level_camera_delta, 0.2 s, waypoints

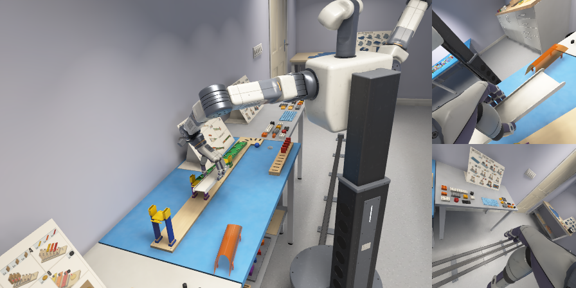R 810 509 1730, 0 100 0, -33 0 94, 96, tips 15 -12 123, 21 106 124, 4 106 125, -13 107 122, -28 104 102. L -79 682 1157, -4 99 -11, -90 1 43, 48, tips 16 -15 125, 21 -78 125, 4 -78 125, -12 -77 122, -27 -86 109. Base. Camera 842, -4 42 91, 100 9 0

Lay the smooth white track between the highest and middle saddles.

R500500500 L453478470494500503485t500469492i500518497m500509498r500504499l500501500 B500500500
